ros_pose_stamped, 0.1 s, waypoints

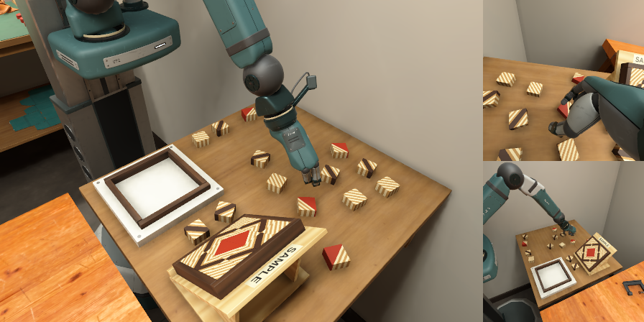R 666 99 83, 1 44 -90, 84 -50 -24, 28, tips 15 17 124, 15 76 125, 6 43 74. Base. Camera 913 -381 575, -51 54 -67, 73 68 0
pose: {position: {x: 0.6665, y: 0.0989, z: 0.0826}, orientation: {x: -0.858, y: -0.461, z: -0.110, w: 0.198}}
gripper: {position: 0.0278}
thumb: {thumb_x: 0.0150, thumb_y: 0.0169, thumb_z: 0.1239}
index: {index_x: 0.0153, index_y: 0.0761, index_z: 0.1252}
middle: {middle_x: 0.0064, middle_y: 0.0434, middle_z: 0.0739}
base: {forward: 0.0000, left: 0.0000, turn_left: 0.000}

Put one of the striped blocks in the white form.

pose: {position: {x: 0.7328, y: 0.1380, z: 0.0701}, orientation: {x: -0.807, y: -0.557, z: -0.139, w: 0.138}}
gripper: {position: 0.0279}
thumb: {thumb_x: 0.0153, thumb_y: 0.0169, thumb_z: 0.1239}
index: {index_x: 0.0153, index_y: 0.0762, index_z: 0.1252}
middle: {middle_x: 0.0061, middle_y: 0.0437, middle_z: 0.0737}
